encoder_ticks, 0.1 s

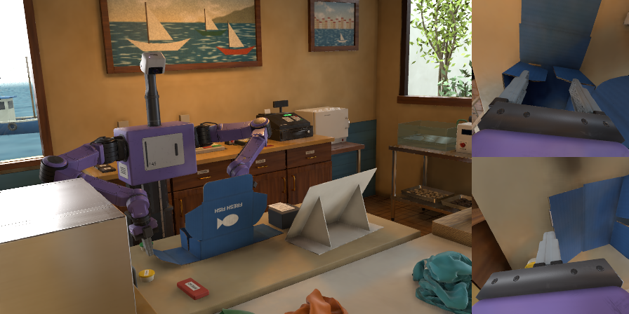R joints 88 64 69 114 -75 -75 72, 435 -238 56, 0 14 -99, 2 99 14, 0. L joints 102 47 59 112 -69 -79 -7, 449 180 93, 1 0 -100, 100 -5 1, 80. Torso joints 787. Base. Camera 1896 -822 726, -81 55 -20, 57 82 -5
3045,2772,2833,3342,1198,1200,2866,0,3210,2584,2721,3327,1268,1152,1968,80,787,0,0,2048

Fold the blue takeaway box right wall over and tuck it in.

3028,2791,2866,3344,1273,1296,2765,0,3200,2580,2720,3315,1267,1157,1958,80,786,0,0,2048
